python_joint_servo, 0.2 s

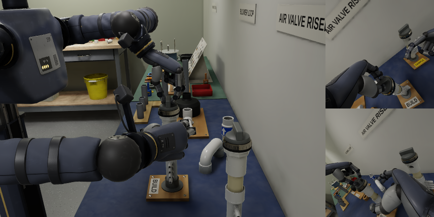R joints 41 62 -46 84 145 -56 -6, 529 -239 266, -31 90 -31, 94 33 1, 69, tips 15 5 124, 24 89 126, 6 89 125, -10 40 66, -22 39 59. L joints 95 2 -89 92 58 -93 93, 523 -104 296, 0 0 -100, -100 -7 0, 9, tips 15 -33 125, 24 -58 125, 6 -57 126, -10 -43 56, -22 -41 51. Torso joints 695. Base. Camera 639 -834 540, -17 92 -35, 99 16 -5
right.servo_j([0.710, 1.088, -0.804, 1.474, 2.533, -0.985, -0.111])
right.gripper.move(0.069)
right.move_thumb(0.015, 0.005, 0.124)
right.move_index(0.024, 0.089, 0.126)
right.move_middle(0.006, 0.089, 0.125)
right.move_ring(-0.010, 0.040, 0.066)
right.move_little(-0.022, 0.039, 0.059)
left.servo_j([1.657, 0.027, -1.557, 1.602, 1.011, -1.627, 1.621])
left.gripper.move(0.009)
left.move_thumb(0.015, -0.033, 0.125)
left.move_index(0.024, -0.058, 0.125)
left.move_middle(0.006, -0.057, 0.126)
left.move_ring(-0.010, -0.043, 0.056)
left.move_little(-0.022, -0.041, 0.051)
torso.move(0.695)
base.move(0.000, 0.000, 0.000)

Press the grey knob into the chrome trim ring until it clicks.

right.move_thumb(0.015, 0.004, 0.124)
right.move_little(-0.021, 0.039, 0.059)
left.gripper.move(0.013)
left.move_thumb(0.015, -0.031, 0.125)
left.move_index(0.024, -0.060, 0.125)
left.move_middle(0.006, -0.060, 0.126)
left.move_little(-0.021, -0.041, 0.052)
